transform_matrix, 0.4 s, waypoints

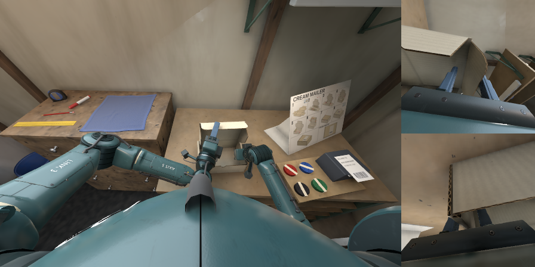R 477 -201 29, 55 4 -83, -6 100 1, 35. L 476 -61 211, 94 -30 14, -16 -5 99, 49. Base. Head 0 49. Camera 108 0 605, 66 0 -75, 0 -100 0
right matrix: -0.831 -0.057 0.554 0.477 -0.043 0.998 0.039 -0.201 -0.555 0.009 -0.832 0.029; gripper: 0.035
left matrix: 0.288 -0.157 0.945 0.476 0.953 -0.047 -0.299 -0.061 0.091 0.987 0.136 0.211; gripper: 0.049
base: 0.000 0.000 0.000
head: 0.000 0.850

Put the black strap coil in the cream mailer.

right matrix: -0.840 0.044 0.541 0.420 0.045 0.999 -0.012 -0.222 -0.541 0.014 -0.841 0.098; gripper: 0.076
left matrix: 0.269 0.303 0.915 0.446 0.960 -0.001 -0.281 -0.065 -0.084 0.953 -0.291 0.255; gripper: 0.048
